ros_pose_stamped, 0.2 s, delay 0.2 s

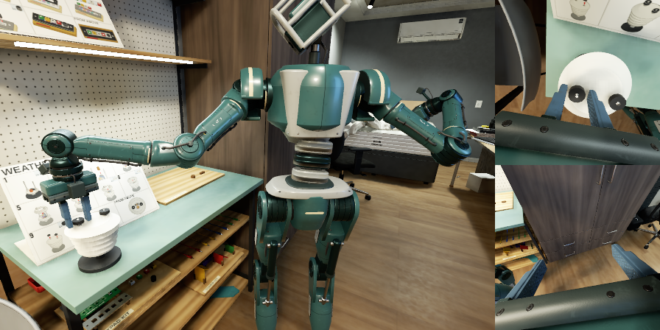R 265 -489 342, 70 48 -53, 66 -72 22, 110. L -252 687 153, 1 0 -100, 79 -62 1, 35. Base. Camera -868 270 504, 95 -5 -31, -5 -100 1
right_pose: {position: {x: 0.2650, y: -0.4893, z: 0.3420}, orientation: {x: -0.794, y: -0.366, z: -0.478, w: 0.084}}
right_gripper: {position: 0.1100}
left_pose: {position: {x: -0.2515, y: 0.6866, z: 0.1533}, orientation: {x: 0.899, y: 0.437, z: 0.004, w: 0.003}}
left_gripper: {position: 0.0345}
base: {forward: 0.0000, left: 0.0000, turn_left: 0.000}

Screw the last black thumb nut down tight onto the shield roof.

left_pose: {position: {x: -0.2520, y: 0.6869, z: 0.1531}, orientation: {x: 0.628, y: 0.779, z: 0.001, w: 0.001}}
